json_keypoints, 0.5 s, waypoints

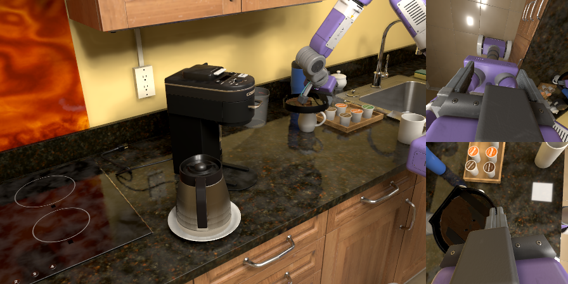R 101 -526 184, -62 -17 -77, -27 96 1, 3. L 297 -5 481, 0 0 -100, 0 -100 0, 94. Camera 1112 326 664, -48 -76 -44, -84 55 -4
{"right": {"points": [174.9, -506.2, 276.2, 103.9, -537.7, 184.1, 97.6, -515.2, 184.2]}, "left": {"points": [297.3, -5.2, 600.8, 297.2, -62.2, 480.9, 297.3, 51.8, 480.8]}}

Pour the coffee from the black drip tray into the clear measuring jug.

{"right": {"points": [119.3, -591.0, 286.4, 55.6, -636.4, 194.9, 46.2, -618.8, 194.9]}, "left": {"points": [297.3, -5.2, 600.8, 297.3, -62.2, 480.8, 297.4, 51.8, 480.8]}}
